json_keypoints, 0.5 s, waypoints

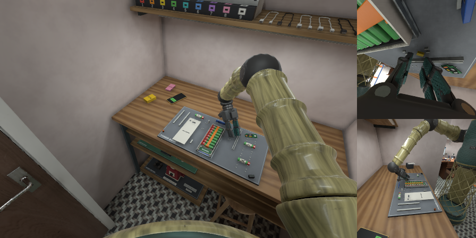R 769 -386 46, -69 -19 -70, 27 -96 0, 28. Base. Camera 133 -7 797, 72 -5 -69, -7 -100 0
{"arm": {"points": [851.0, -363.3, 130.4, 762.1, -362.9, 46.3, 775.0, -409.1, 46.2]}, "base": [0.0, 0.0, 0.000]}

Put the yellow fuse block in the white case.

{"arm": {"points": [851.4, -362.8, 124.8, 764.9, -370.7, 40.5, 773.3, -400.6, 40.4]}}
